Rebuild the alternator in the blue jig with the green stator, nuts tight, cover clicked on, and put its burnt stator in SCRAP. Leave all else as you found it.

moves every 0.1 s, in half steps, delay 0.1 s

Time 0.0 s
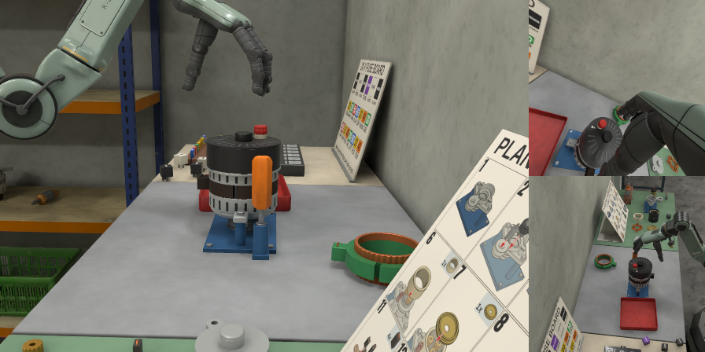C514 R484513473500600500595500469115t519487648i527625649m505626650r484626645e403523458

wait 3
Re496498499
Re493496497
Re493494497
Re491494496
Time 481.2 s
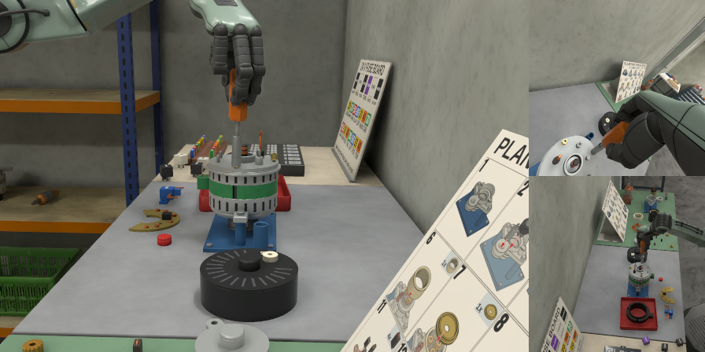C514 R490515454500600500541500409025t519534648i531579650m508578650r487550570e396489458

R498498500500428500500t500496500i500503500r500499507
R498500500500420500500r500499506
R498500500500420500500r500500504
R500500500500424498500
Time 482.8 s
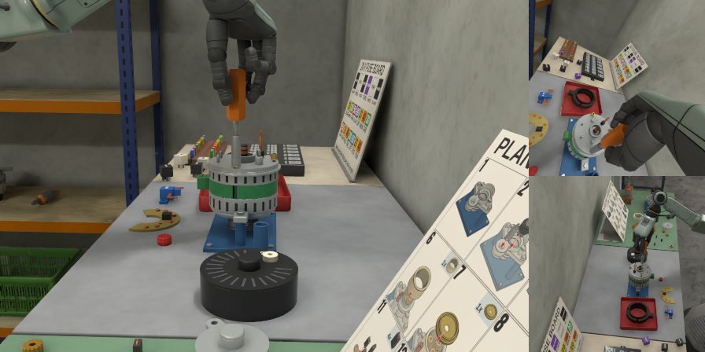C514 R490515454501600500551500586032t519530648i531582650m508581650r487548580e399488439

R500500500500482502500t500503500i500495500m500495500
R500500502502526500500t501500500i499499500m500499500
R498500500500562500500t501507498i499496499m500497498r500500498
R496500499500576500500t502515496i499494498m499494497r500500496
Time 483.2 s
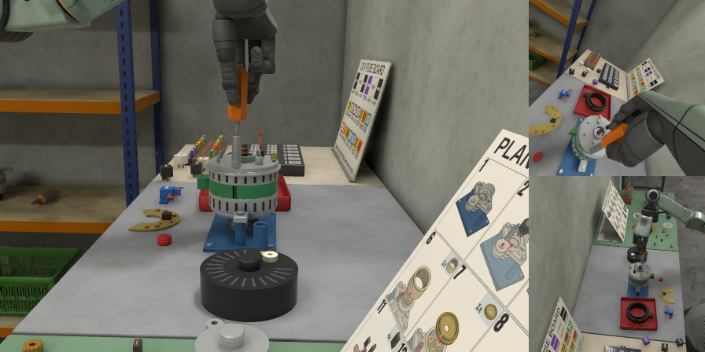C514 R490515454500600500537500593023t519534649i531576650m508576650r487548580e403486438

R498500502500580500500t502517495i499492497m499493497
R502500502500580500500t502517495i499490497m500492497r500500496
R502500500500578500500r500500497
R500498500498576498500r500500497
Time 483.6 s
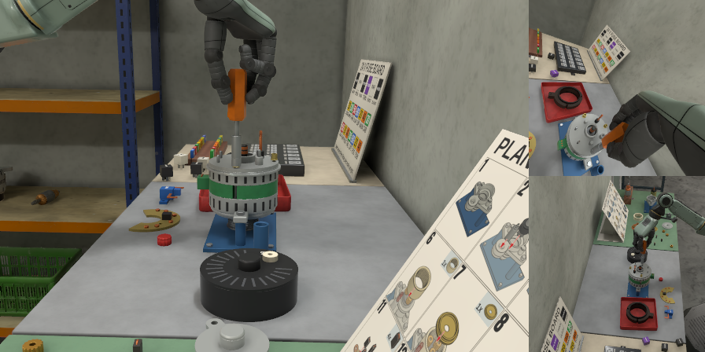C514 R490515454499600500583500556019t519537648i531576650m508575649r487548575e390492442

R500498500498574498500r500501497
R500498502498572500500
R500500502498572500500r500501497
R502500500498572498500
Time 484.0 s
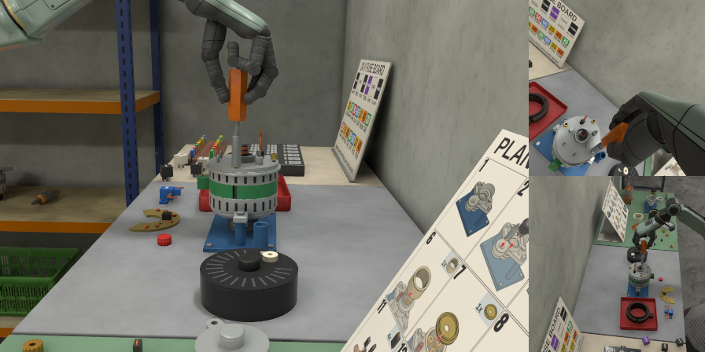C514 R489515454499600500600501503019t519537648i531576650m509575649r487549571e382495447

R500498500500574500500t503516495r500501497
R500498500500574500500
R502500502498576500500
R502500502498578500500t502511497i499494498m499495498r500501500
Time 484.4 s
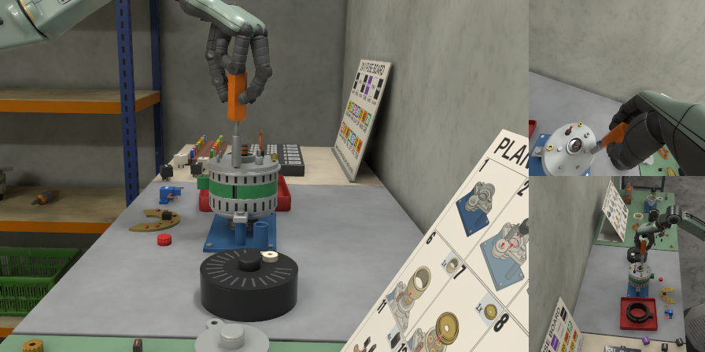C514 R489515454500600501587500450019t519537648i532576650m509575649r487550568e384494451

R502498502498580502500t500502500i500499500m500499500r500500501
R502498500500570502500t500499500i500501500m500501500
R502498500500540500500
Rt500500499i500501500m500501500
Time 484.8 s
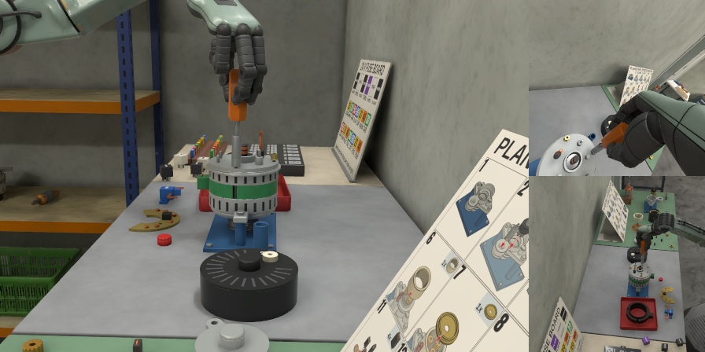C514 R490515454500600500546500411022t518535648i532577650m508576650r487551569e395490457

R498498500t500499500i500501500m500501500
R498498500500500502500t500497500i500504500m500504500
Rt501495500i500505500m500505500r500499504
Ri499504500r500499506
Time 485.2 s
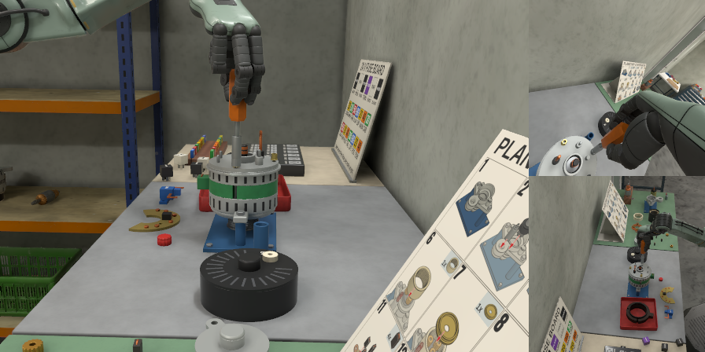C514 R489515454500600500541500409026t518534648i532579650m508578650r487550569e396489458

Rm500503500r500498507
Rt501499501r500499506
Rr500500504
Rr500500503
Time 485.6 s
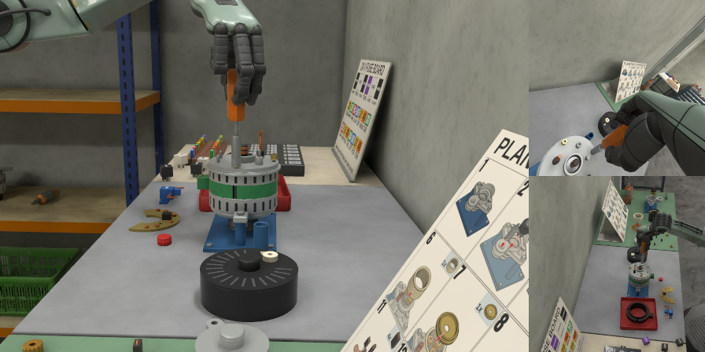C514 R490515454500600500541500409034t519530648i531583650m508583650r487548577e396489458

hold
hold
R500500500500470500500
R500500500500438500500
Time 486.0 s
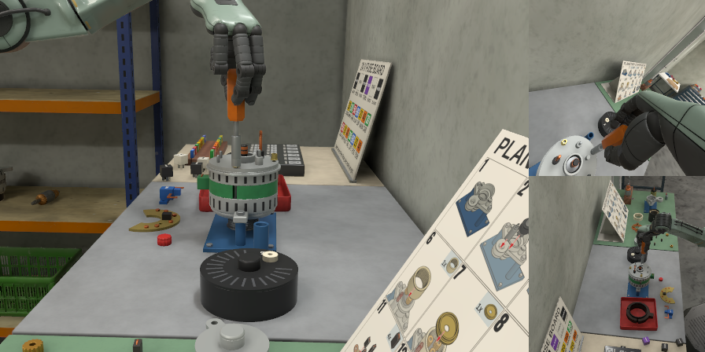C514 R490515454500600500541500409035t520529649i531583650m508583650r487548580e396489458

R498500500500426498500
R498500500500424498500
R498500500500424500500
R500500500500426500500
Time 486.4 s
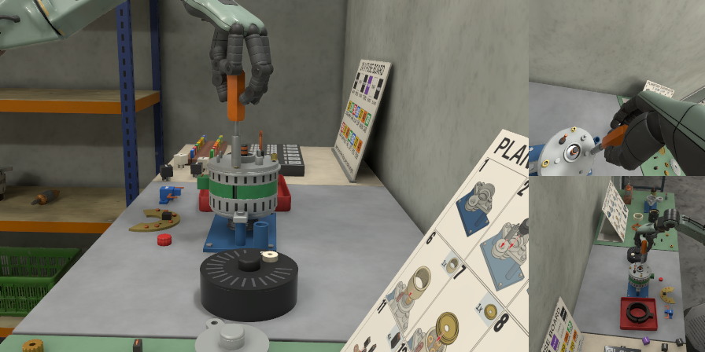C514 R490515454499600500580500441035t520529649i531583650m508583650r487548580e386493453

R502500498502428498500
R500500498502428498500
R498498500500430498500
R500500500500430498500
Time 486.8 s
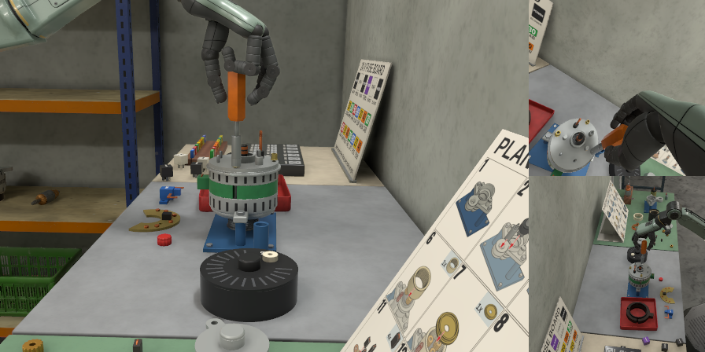C514 R490515454499600500600501492035t520529649i531583650m508583650r487548580e382495448

R502500500502428500500
R500500498502428500500
R500500498502428500500
R500500500502426500500
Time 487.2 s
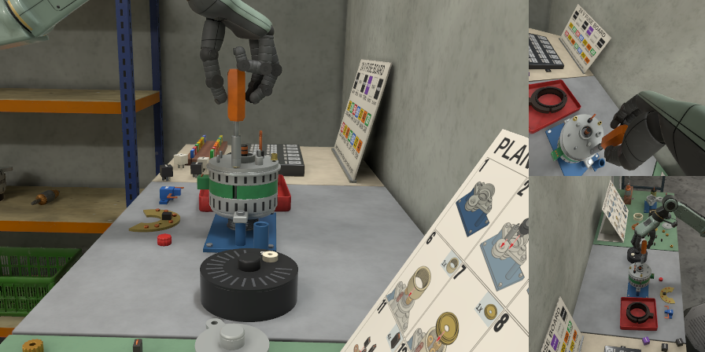C514 R490515454500600499589500545035t520529649i531583650m508583650r487548580e387493444

R500498500500424500500t500504500i500497500m500497500
R500500498500422502500t500506500i500493500m500494500
R502500500502436502500t500506500i500495500m500491500
R502498500502466502500t500505500i500494500m500495500
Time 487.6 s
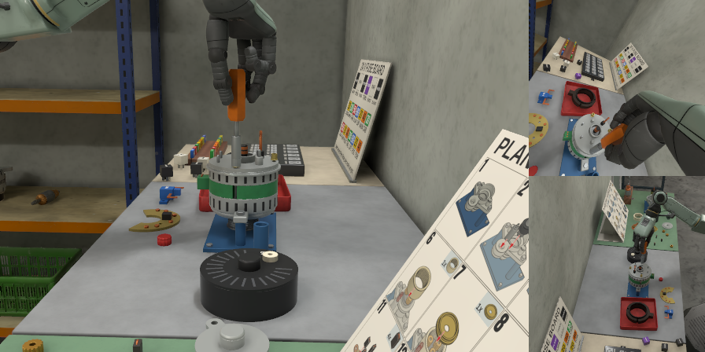C514 R489515454501600499550500587028t520533649i531579650m508580650r487548580e399488439

R498500500500504502500t500500499i500499500m500499500
R496500499500544500500t500507498i499497499m500498499r500500499
R498500502500570500500t501514496i499494498m499495498r500500497
R498500502500578500500t502519495i499492498m499492497r500500496
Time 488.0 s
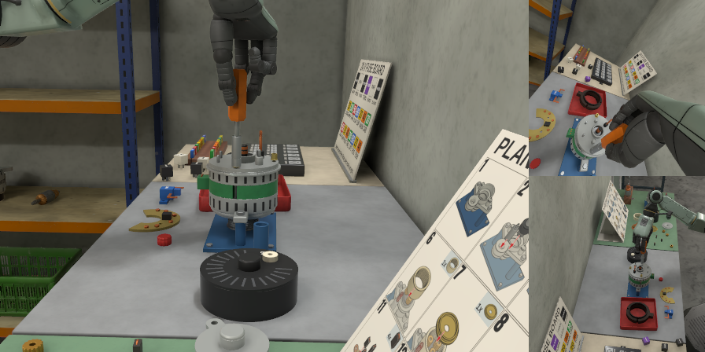C514 R490515454500600500550500587023t520534649i531576650m508576650r487548580e400488439

R500498500500578500500t502517495i499492497r500500496
R502498500500578498500t502517495i499490497m500492497r500500497
R502498500498576498500r500500497
R498498502498572500500r500500497
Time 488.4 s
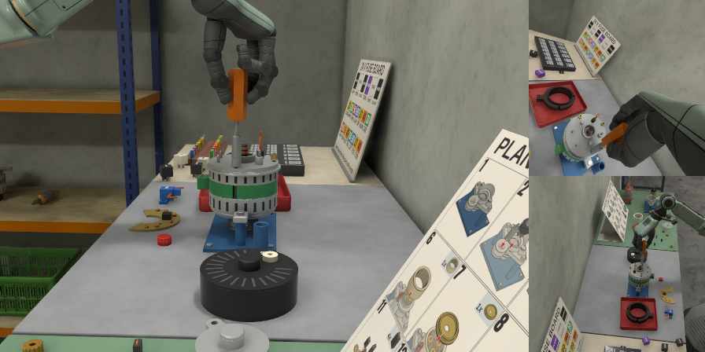C514 R490516454499600501590500544020t519537648i531576650m508575650r487548575e387493443

R500498502498570500500t503517495r500501497
R500500500498572500500r500501497
R502498500500572498500
R502498502500572500500r500501497
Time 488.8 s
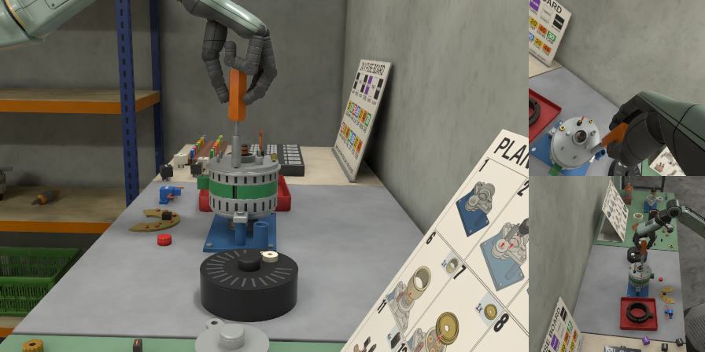C514 R489516454499600500600501491020t519537648i531576650m508575650r487549571e382495448

R500498502498572500500t503513497i498492498m500494498r500501498
R500498500498574500500t501505499i499497499m500498499r500500501
R502498500498576500500t499500500i501500500m500501500
R502500502500578502500t500500499i500501500
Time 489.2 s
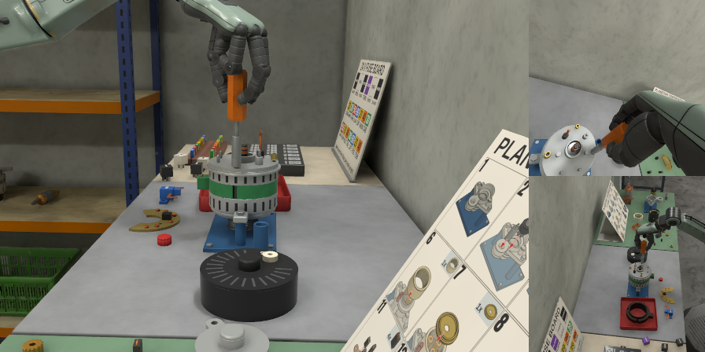C514 R489515454500600501580500440021t519536648i531576650m508576650r487550569e385494453

R502500502500574502500t500499500i500501500
R502498500498548502500i500501500m500501500
R500498500t501498500i500503500m500503500
R498498500500476500500t501496500i500505500m500506500r500499502
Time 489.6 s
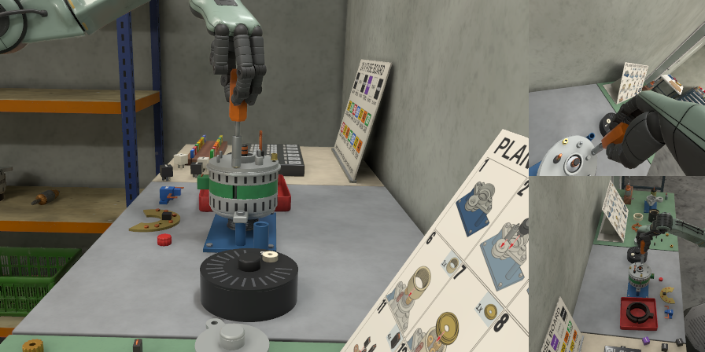C514 R490515454500600500542500409024t518534648i531577650m508577650r487550570e396489458

R498498500500442500500t501496500r500499506
R498500500500426500500r500499507
R500500500500422500500i499501500r500500506
R500500500500424500500
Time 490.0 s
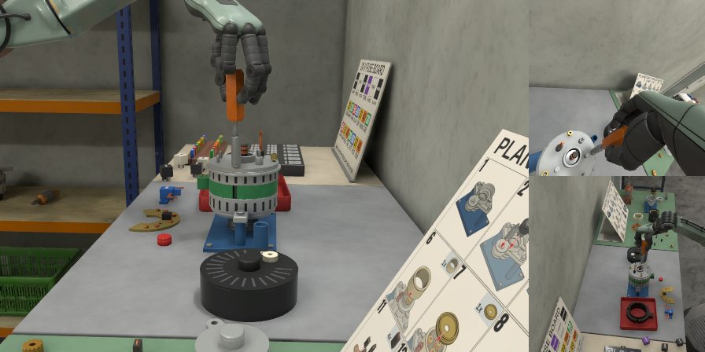C514 R490515454500600500570500428033t519530648i531582650m508583650r487548576e389492455

R500500500502426500500t500499500r500500502
R500500500502428498500
R498500498500428498500
R500500498500428498500
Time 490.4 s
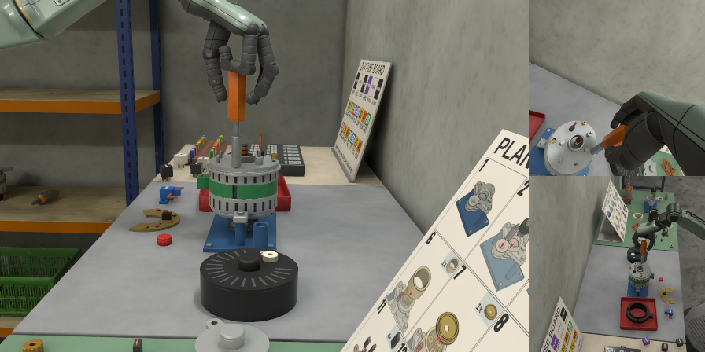C514 R490515454499600500597501477034t519530648i531583650m508583650r487548579e382495449

R500500500502430500500
R500500500502430500500
R502500500502428500500
R500500500502426500500
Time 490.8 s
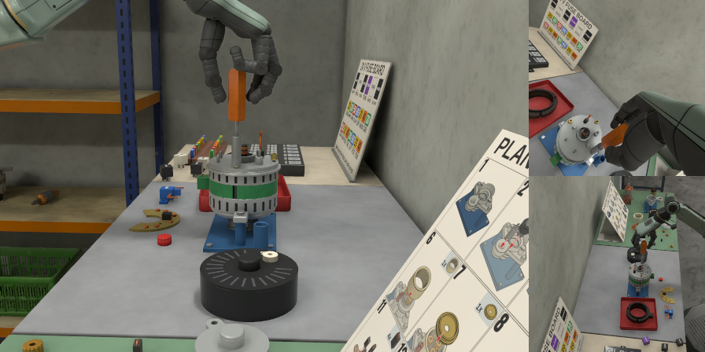C514 R489515454500600499595500531034t519530648i530583650m508583650r487548579e384494445

R500500498502426500500
R500500498500424500500t500502500i500497500m500497500
R500500500500422500500t500506500i500494500m500494500
R500498500502434502500t500509500
